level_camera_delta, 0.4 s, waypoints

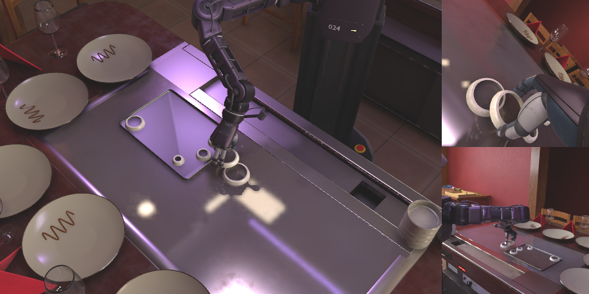R 15 1185 963, 0 100 1, -54 1 -84, 64, tips 13 1 104, 20 78 105, 5 77 105, -8 35 48, -18 35 44. Base. Camera 1233, 0 77 64, 100 0 0

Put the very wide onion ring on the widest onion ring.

R529510463499503501485t500508500i500498500m500494500r500500500l500500500 B500500500
